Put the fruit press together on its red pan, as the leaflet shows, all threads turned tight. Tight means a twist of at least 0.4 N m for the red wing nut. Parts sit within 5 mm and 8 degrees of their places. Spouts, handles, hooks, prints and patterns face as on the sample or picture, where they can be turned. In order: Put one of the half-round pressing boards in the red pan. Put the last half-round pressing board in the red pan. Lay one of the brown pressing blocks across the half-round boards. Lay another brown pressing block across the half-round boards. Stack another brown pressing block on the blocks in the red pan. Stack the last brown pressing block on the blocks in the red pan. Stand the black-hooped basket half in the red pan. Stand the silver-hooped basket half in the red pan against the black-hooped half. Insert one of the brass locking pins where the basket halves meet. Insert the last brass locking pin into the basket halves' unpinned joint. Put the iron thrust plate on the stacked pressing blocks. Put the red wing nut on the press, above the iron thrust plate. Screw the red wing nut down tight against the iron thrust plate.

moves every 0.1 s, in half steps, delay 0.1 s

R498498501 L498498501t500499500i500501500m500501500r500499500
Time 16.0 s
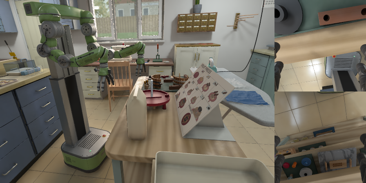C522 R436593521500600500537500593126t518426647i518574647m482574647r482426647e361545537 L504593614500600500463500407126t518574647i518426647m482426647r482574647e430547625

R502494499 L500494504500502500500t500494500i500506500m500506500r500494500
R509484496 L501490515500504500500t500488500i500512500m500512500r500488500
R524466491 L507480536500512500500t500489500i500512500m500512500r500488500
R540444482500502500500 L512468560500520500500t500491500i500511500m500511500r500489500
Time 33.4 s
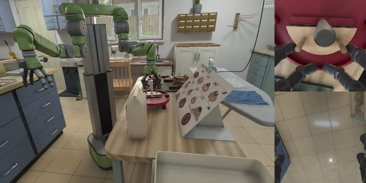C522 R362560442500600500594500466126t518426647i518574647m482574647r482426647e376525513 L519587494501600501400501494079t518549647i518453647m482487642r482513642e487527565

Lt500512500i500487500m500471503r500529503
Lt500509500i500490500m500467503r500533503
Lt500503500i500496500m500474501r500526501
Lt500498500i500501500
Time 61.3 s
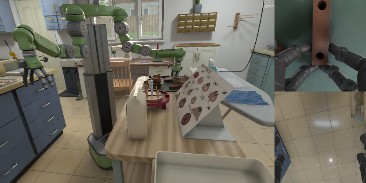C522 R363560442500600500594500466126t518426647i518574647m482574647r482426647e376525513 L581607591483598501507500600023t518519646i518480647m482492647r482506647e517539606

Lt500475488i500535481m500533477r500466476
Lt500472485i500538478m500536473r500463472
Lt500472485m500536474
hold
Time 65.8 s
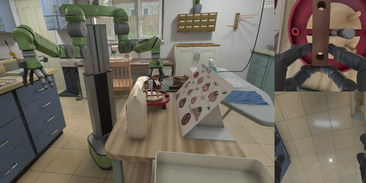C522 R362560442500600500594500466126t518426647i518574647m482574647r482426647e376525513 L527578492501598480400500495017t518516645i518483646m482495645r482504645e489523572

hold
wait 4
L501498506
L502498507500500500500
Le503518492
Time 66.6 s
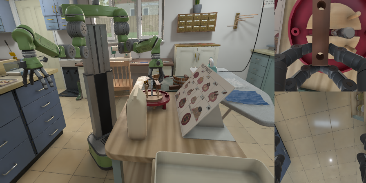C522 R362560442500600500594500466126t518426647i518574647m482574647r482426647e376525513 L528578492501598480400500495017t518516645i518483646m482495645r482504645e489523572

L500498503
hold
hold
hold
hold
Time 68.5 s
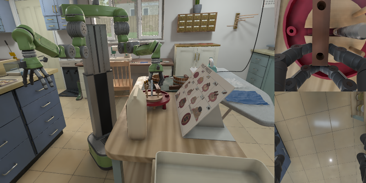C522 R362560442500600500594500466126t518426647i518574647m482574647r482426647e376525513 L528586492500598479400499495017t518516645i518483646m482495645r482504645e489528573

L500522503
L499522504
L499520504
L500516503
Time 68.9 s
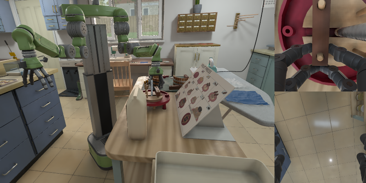C522 R362560442500600500594500466126t518426647i518574647m482574647r482426647e376525513 L528591492500598479400499495017t518516645i518483646m482495645r482504645e489530573

L500510503
L500504503
hold
hold
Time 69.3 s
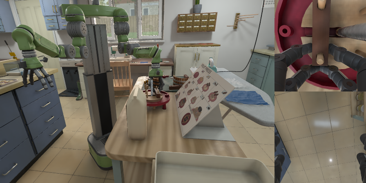C522 R362560442500600500594500466126t518426647i518574647m482574647r482426647e376525513 L528593492501598479400500495017t518516645i518483646m482495645r482504645e489531573

Lt500479490i500530485m500528482r500471481
Lt500493497i500511496m500510495r500489495
Lt500501500i500500501m500499500r500501500
Lt500501500i500499500r500501500
Lt500501500i500498500m500499500r500502500
Lt500501499i500498499m500499499r500502499
Lt500505500i500495500m500493500r500506500
Lt500509500i500492500m500485500r500515500
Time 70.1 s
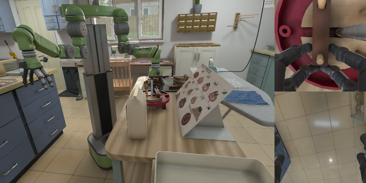C522 R362560442500600500594500466126t518426647i518574647m482574647r482426647e376525513 L528593492501598479400500495023t518519646i518480646m482492646r482507646e489531573

Lt500507501i500494501m500485501r500516501
Lt500503501i500498501
Lt500498501i500501501
Li500502500r500503500
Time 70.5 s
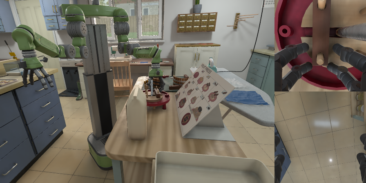C522 R362560442500600500594500466126t518426647i518574647m482574647r482426647e376525513 L528593492501598479400500495038t518527646i518473647m482478646r482522646e489531573

hold
hold
L500490503500498500500
L501476506500496500500
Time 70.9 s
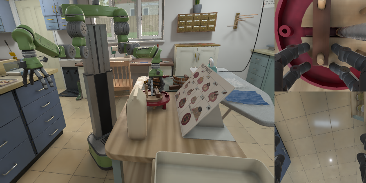C522 R362560442500600500594500466126t518426647i518574647m482574647r482426647e376525513 L528593492501598479400500495033t518525647i518475647m482476646r482524646e489531573

L504450511500488500500
L510434520500478500500t500501500i500499500m500498500r500502500
L518432529501470498500
L523446539503466500500
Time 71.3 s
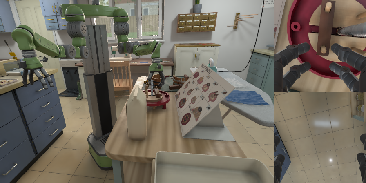C522 R362560442500600500594500466126t518426647i518574647m482574647r482426647e376525513 L529583494503598479401500484034t518525647i518475647m482475646r482525646e488528574

L528464542502464501500
L528480545502462501500
L530492546502462501500
L530498546502464501500
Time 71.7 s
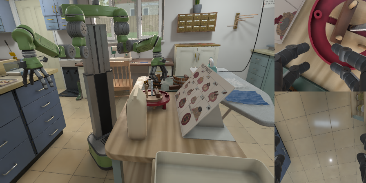C522 R362560442500600500594500466126t518426647i518574647m482574647r482426647e376525513 L535576503508598481409500459035t518526647i518474647m482474646r482526646e488524578

L530504546500464500500
L528508545501462498500
L528510545503462500500
L528512545502464501500
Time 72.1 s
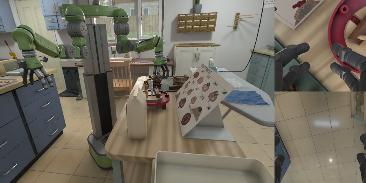C522 R362560442500600500594500466126t518426647i518574647m482574647r482426647e376525513 L542578513513598485425500434035t518526647i518474647m482474646r482526646e488525584

L530516546500464500500
L530518546500462500500
L529518544502462501500
L528520545502464501500
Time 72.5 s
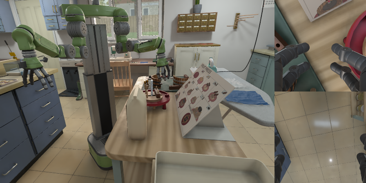C522 R362560442500600500594500466126t518426647i518574647m482574647r482426647e376525513 L547581520515598489443500418035t518526647i518474647m482474646r482526646e488525587

L528522545500464500500
L528522545500462500500
L531520545500462500500
L528522545502462501500
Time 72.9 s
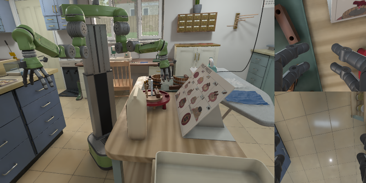C522 R362560442500600500594500466126t518426647i518574647m482574647r482426647e376525513 L553585529517598493466500406035t518526647i518474647m482474646r482526646e489526589

L528524545502464501500
L526524541500466500500
L524526537500468500500
L520526533500472500500
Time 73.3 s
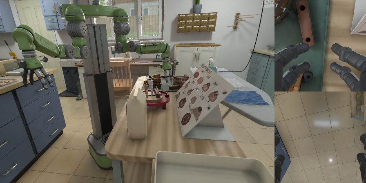C522 R363560442500600500594500466126t518426647i518574647m482574647r482426647e376525513 L559591539517598499494500400035t518526647i518474647m482474646r482526646e491528592

L518526529500478500500
L514526524500486500500
L509520515500492500500
L504512508
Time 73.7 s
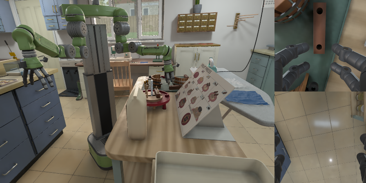C522 R363560442500600500594500466126t518426647i518574647m482574647r482426647e376525513 L562596543517599501506500400035t518526647i518474647m482474646r482526646e493529592

hold
hold
hold
hold
hold
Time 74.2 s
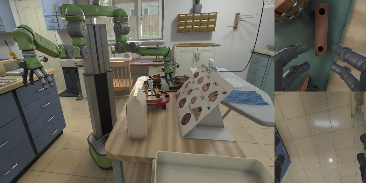C522 R362560442500600500594500466126t518426647i518574647m482574647r482426647e376525513 L562597543517599501506500400035t518526647i518474647m482474646r482526646e493529592

L500500500
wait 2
L499498502
hold
L499500502
L500512503e501512498
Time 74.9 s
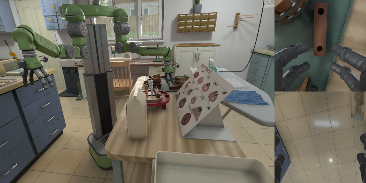C522 R363560442500600500594500466126t518426647i518574647m482574647r482426647e376525513 L562597543517599501506500400035t518526647i518474647m482474646r482526646e493529592

L500526503
L499538504
L500542503
L500534503
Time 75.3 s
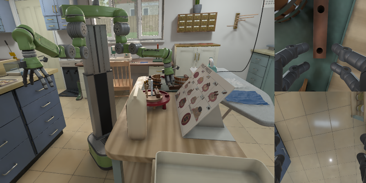C522 R363560442500600500594500466126t518426647i518574647m482574647r482426647e376525513 L562603543517599501506500400035t518526647i518474647m482474646r482526646e493533592

L500520503
L499508504
hold
hold
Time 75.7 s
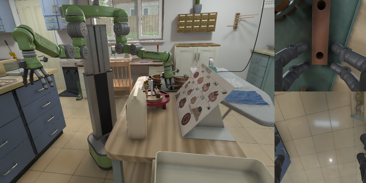C522 R363560442500600500594500466126t518426647i518574647m482574647r482426647e376525513 L563607543517599501506500400035t518526647i518474647m482474646r482526646e493534592

hold
Lt500494500i500505500m500504500r500495500
hold
Lt500494500i500505500m500504500
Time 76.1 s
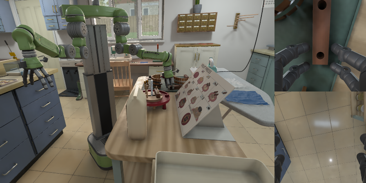C522 R363560442500600500594500466126t518426647i518574647m482574647r482426647e376526513 L563607543517599501506500400028t518521647i518477647m482477646r482523646e493534592

Lt500494500i500505500m500504500r500495500
Lt500494500i500505500m500504500r500495500
Lt500499500i500505500m500504500
Li500501499m500504500r500495500
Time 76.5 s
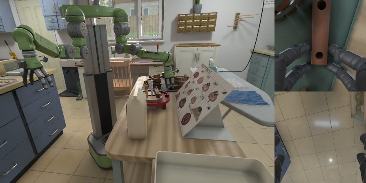C522 R362560442500600500594500466126t518426647i518574647m482574647r482426647e376525513 L563607543517599501506500400021t518517647i518480647m482480646r482519646e493534592

Lm500504500r500495500
Li500500499m500504500r500495500
Lm500504500r500495500
Lm500504500r500495500
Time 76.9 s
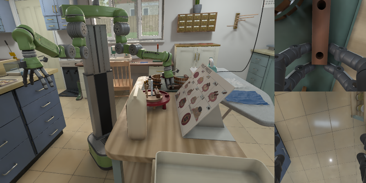C522 R363560442500600500594500466126t518426647i518574647m482574647r482426647e376526513 L563607543517599501506500400023t518518647i518480647m482485646r482513647e493534592

Lm500504500r500495500
Lm500504500r500495500
Lm500504500r500495500
Lm500504500r500496500
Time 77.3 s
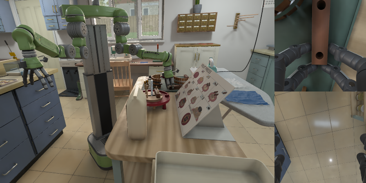C522 R363560442500600500594500466126t518426647i518574647m482574647r482426647e376525513 L563607543517599501506500400023t518518647i518480647m482489646r482508647e493534592

Lm500504500r500497500
Lm500505500
Lt500494498i500508498m500507497r500492497
Lt500483493i500523491m500521488r500477487
Lt500473487i500536481m500533477r500465475
Lt500471484i500539477m500536473r500462471
Li500540477m500536474
